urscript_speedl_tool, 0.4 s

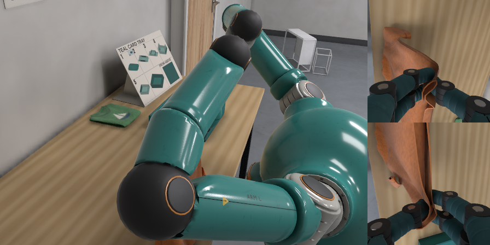R 64 404 834, -38 92 7, -88 -39 29, 0, tips 0 -5 145, 12 5 147, -12 2 147. L -2 400 613, -37 92 16, -88 -40 24, 0, tips 0 5 146, 12 -1 146, -12 -6 148. Base. Camera 1548, 2 48 87, 100 -3 0

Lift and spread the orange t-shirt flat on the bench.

speedl(in_tool([-0.078, 0.067, 0.116, 0.17, -0.04, 0.00]), a=5) # right
rq_move(255) # right
set_thumb([0.000, 0.000, 0.000]) # right
set_index([0.000, 0.000, 0.000]) # right
set_middle([0.000, 0.000, 0.000]) # right
speedl(in_tool([-0.072, 0.063, 0.124, 0.17, 0.03, 0.01]), a=5) # left
rq_move(255) # left
set_thumb([0.000, 0.000, 0.000]) # left
set_index([0.000, 0.000, 0.000]) # left
set_middle([0.000, 0.000, 0.000]) # left
set_base([0.000, 0.000, 0.000])
